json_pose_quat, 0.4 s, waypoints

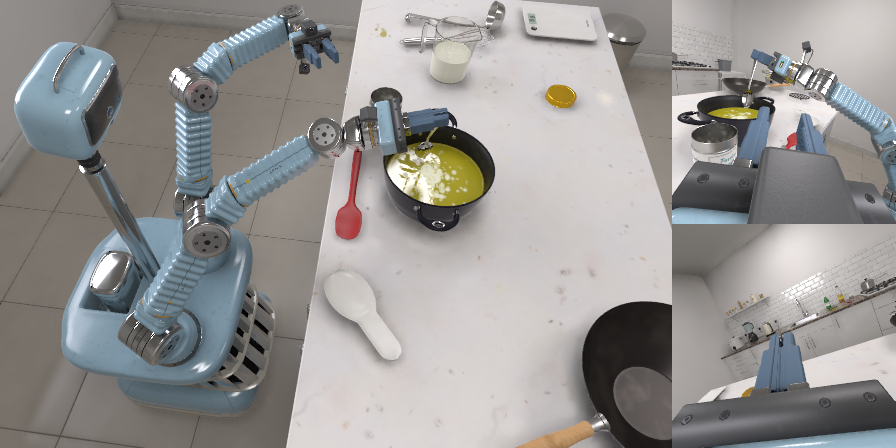R 664 112 1175, 96 15 25, 21 -94 -26, 2. L 409 355 1102, 51 -84 17, -85 -52 -4, 34. Camera 537 -614 1817, -5 57 -82, 99 12 2
{"right": {"position": [0.664, 0.112, 1.175], "rotation": [0.166, -0.613, 0.035, -0.771], "gripper": 0.002}, "left": {"position": [0.409, 0.355, 1.102], "rotation": [0.361, 0.554, -0.328, 0.674], "gripper": 0.034}}

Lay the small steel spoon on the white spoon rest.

{"right": {"position": [0.661, 0.018, 1.192], "rotation": [0.229, -0.653, 0.123, -0.712], "gripper": 0.000}, "left": {"position": [0.408, 0.354, 1.103]}}
